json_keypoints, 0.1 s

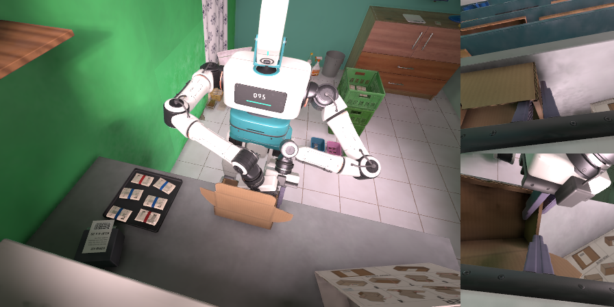R 467 151 103, -1 45 -89, -2 89 45, 0. L 421 160 23, 56 2 -83, -4 100 0, 16. Base. Camera 906 124 878, -63 -20 -75, -32 95 2
{"right": {"points": [468.7, 96.3, 210.5, 467.7, 141.7, 98.9, 467.2, 159.5, 108.0]}, "left": {"points": [353.0, 157.9, 122.4, 419.9, 178.2, 23.3, 421.2, 142.7, 23.2]}, "base": [0.0, 0.0, 0.000]}

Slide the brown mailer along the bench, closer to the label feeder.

{"right": {"points": [468.8, 96.3, 209.9, 467.7, 141.6, 98.3, 467.2, 159.5, 107.4]}, "left": {"points": [352.7, 157.9, 122.1, 419.7, 174.1, 22.9, 420.7, 146.6, 22.9]}}
